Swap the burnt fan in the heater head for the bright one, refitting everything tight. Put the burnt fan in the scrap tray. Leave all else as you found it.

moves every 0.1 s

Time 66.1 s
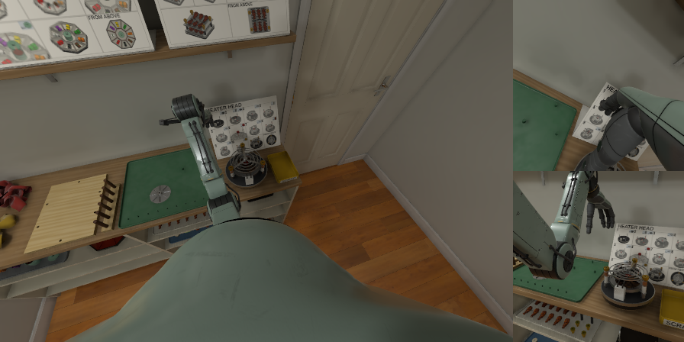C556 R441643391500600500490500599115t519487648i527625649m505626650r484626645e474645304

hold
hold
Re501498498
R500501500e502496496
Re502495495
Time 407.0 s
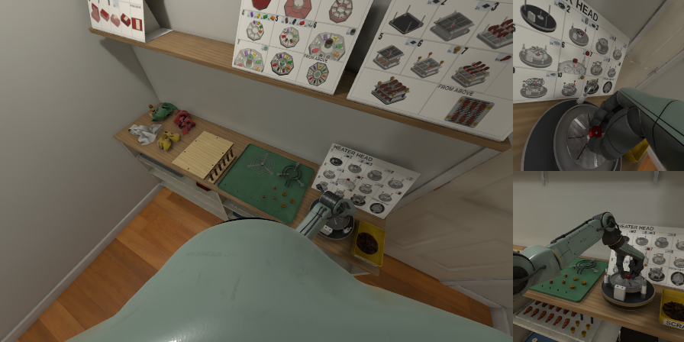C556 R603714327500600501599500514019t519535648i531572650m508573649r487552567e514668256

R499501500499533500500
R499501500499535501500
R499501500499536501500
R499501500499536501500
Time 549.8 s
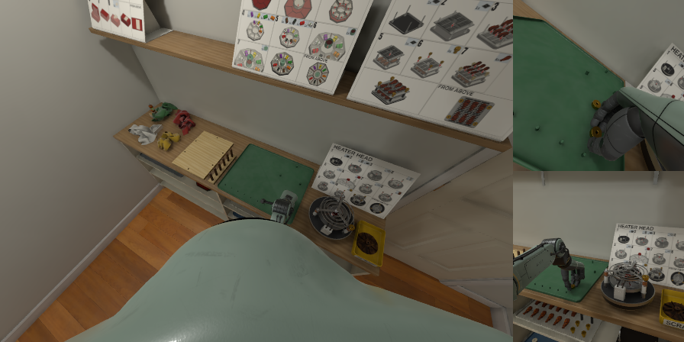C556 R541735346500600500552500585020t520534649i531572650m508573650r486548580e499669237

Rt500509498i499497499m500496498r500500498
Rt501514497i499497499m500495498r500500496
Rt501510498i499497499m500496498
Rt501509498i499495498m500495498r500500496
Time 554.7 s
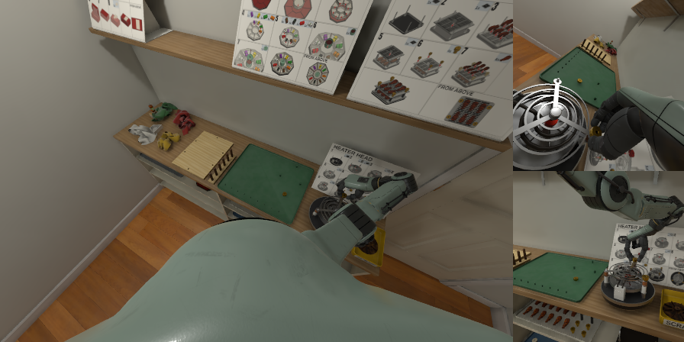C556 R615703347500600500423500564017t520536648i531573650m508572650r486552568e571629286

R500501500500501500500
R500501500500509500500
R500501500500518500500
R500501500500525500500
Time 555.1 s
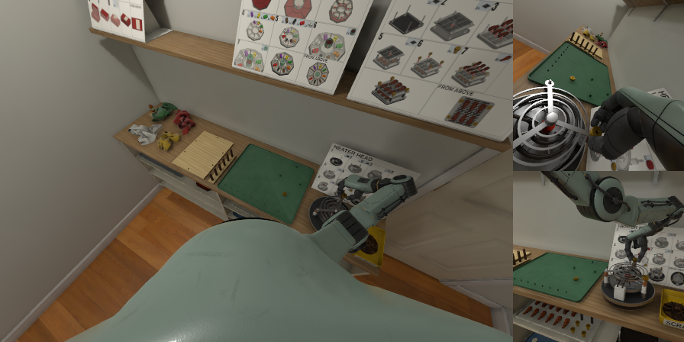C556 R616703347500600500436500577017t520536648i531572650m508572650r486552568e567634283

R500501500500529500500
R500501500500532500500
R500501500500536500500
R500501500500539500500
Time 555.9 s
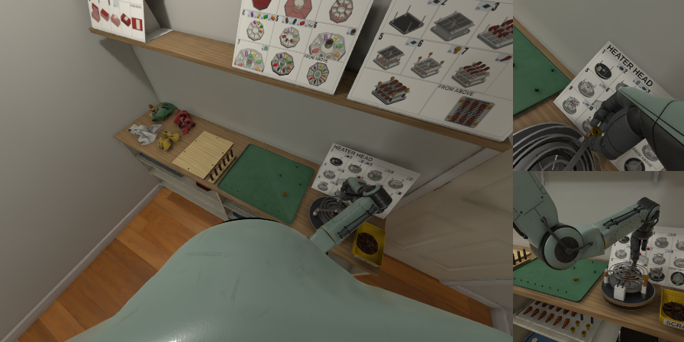C556 R616703347500600500536500593017t520536648i531572650m508572650r486552568e541658269

R500501500500533500500
R500501500500531500500
R500501500500530499500
R500501500499530499500
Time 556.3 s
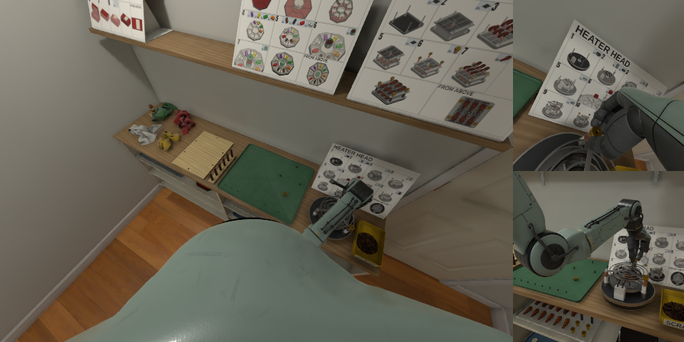C556 R616703347500600501575500566017t520536648i531572650m508572650r486552568e532662268

R500501500499531500500
R500501500500531500500
R500501500500531500500
R500501500499532500500
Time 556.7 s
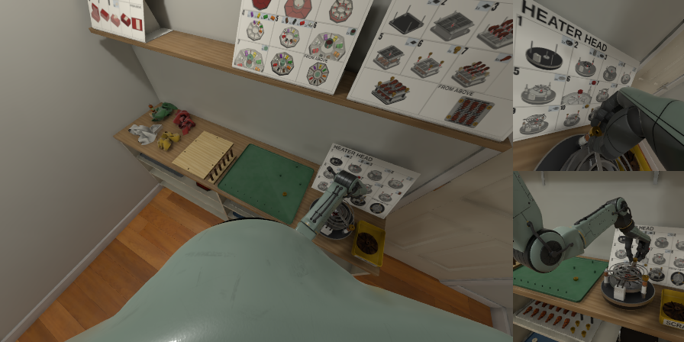C556 R616703347500600501597500524017t520536648i531572650m508572650r486552568e529661272

R500501500499533500500
R500501500499535500500
R500501500500536500500
R500501500500537500500
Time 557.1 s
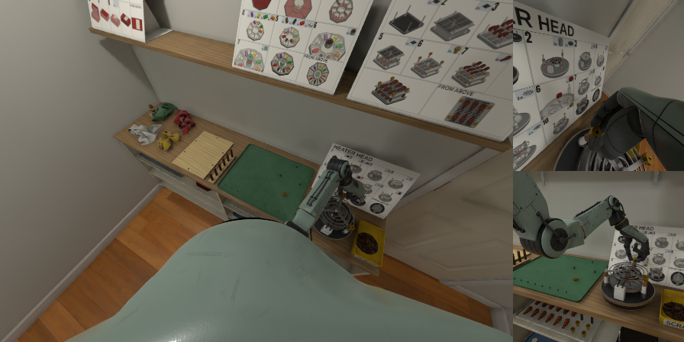C556 R616703347500600501596500471017t520536648i531572650m508572650r486552568e532657282

R500501500499539500500
R500501500499539501500
R500501500499537501500
R500501500500533500500
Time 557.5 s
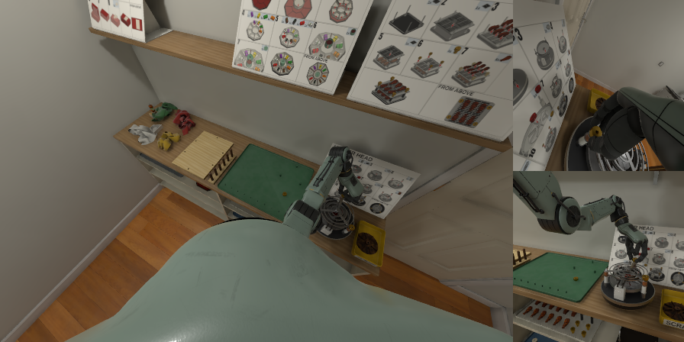C556 R616703347500600500565500424017t519536648i531572650m508572650r486552568e540645296

R500501500500530500500
R500501500500527501500
R500501500500522501500
R500501500500513501500
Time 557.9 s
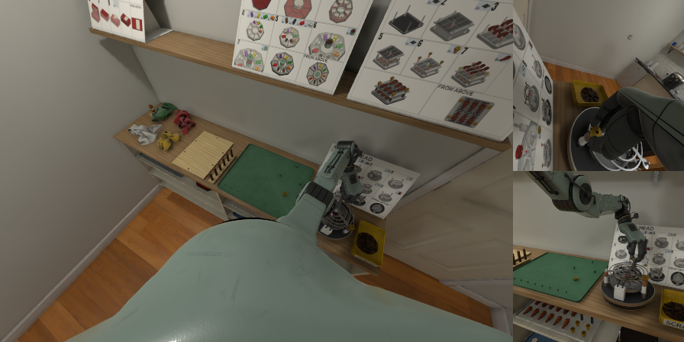C556 R616703347500600500533500405017t519536648i531572650m508572650r486552568e549632306

hold
hold
Ri499494498m500495498
R500501500500499500500t501506498i499497499m500497499
R500501500500497500500t500499500i499500500m499500500
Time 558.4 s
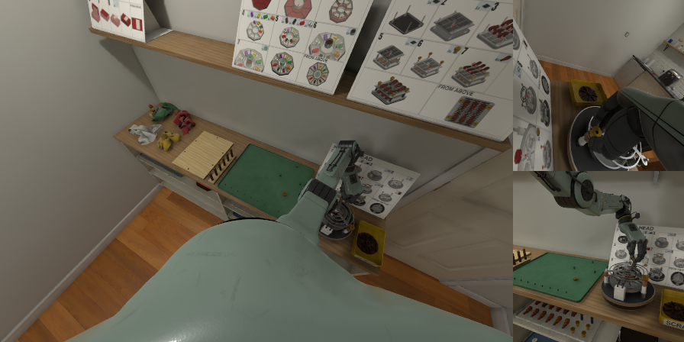C556 R616703347500600500531500405017t519536648i531572650m508572650r486552568e551630308

R500501500500489500500i500501500m500501500
R499501500500480500500
R499500500500473500500t500499500i500501500m500501500
R500500500500470500500i500501500m500502500
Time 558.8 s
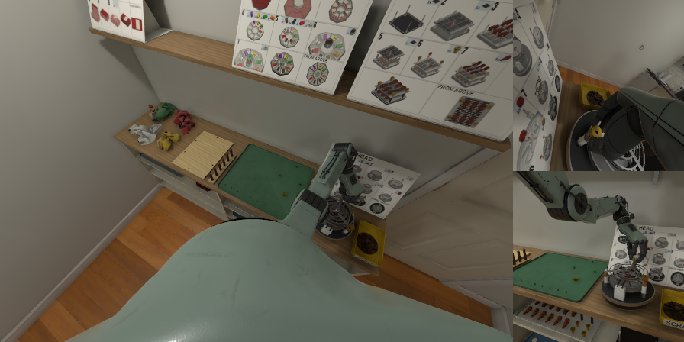C556 R615703346499600500554500416020t519534649i531574650m508573650r486552568e544640301

R500500501501467499500t500495500i500506500m500506500r500499501
R500500501501463499500t500496500i500506500m500507500r500498505
R500499500500461499500t500498500i500505500r500497508
R500499499500461499500r500497508
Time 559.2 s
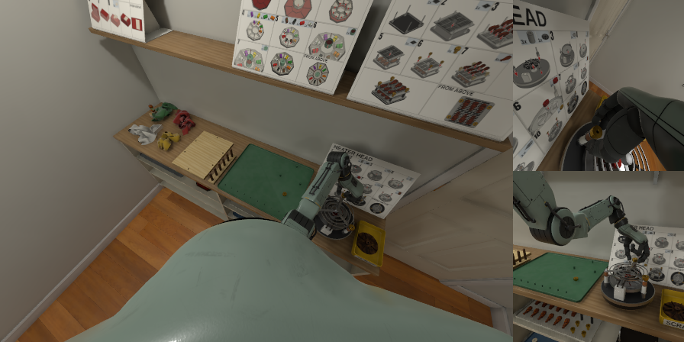C556 R615703347499600499590500456031t519530649i531580650m508580650r486550572e535653288

R500499499501462499500r500499506
R500500499501463499500r500500504
R500499500501465500500
R500499500501466500500
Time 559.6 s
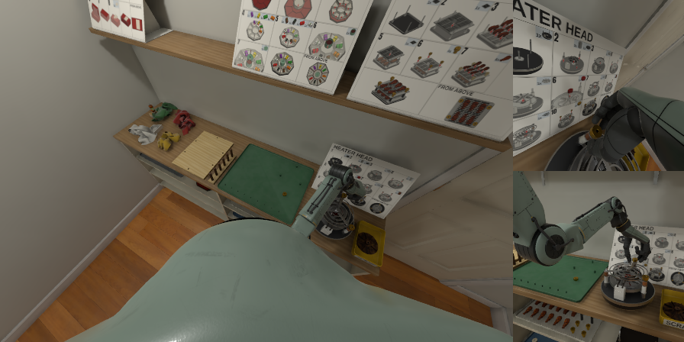C556 R615703347499600499600501510031t519531649i531581650m508581650r486549579e530660276

R501499500501467499500r500500501
R501499499501468499500
R500499500501469500500
R500499500501469500500
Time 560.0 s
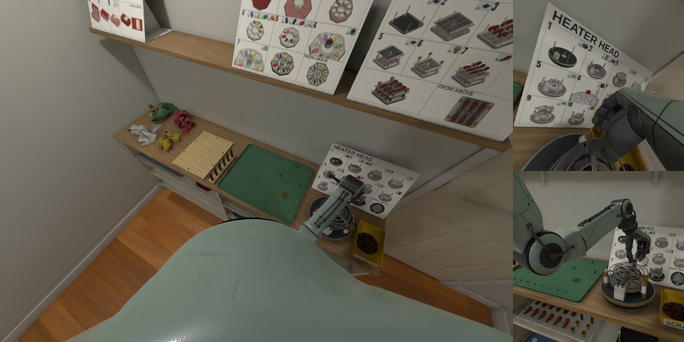C556 R615704347500600499583501555031t519531649i531581650m508581650r486549580e530662270

R501499500501469500500
R501499500501469500500
R501499500501468500500
R501498500501467500500
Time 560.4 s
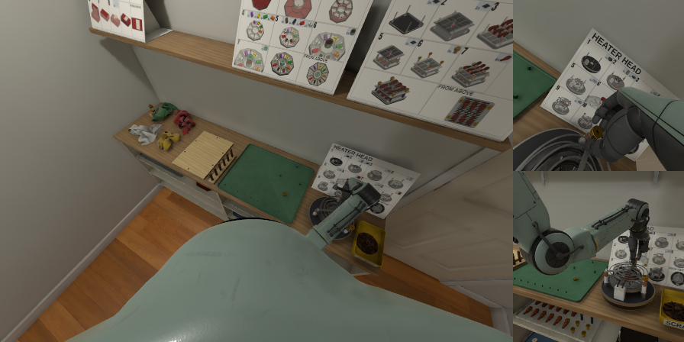C556 R615704347500600499549500587031t519531649i531581650m508581650r486549580e536660268

R501498500501466500500
R500499500500465500500
R501499500500464500500
R501499500500463501500
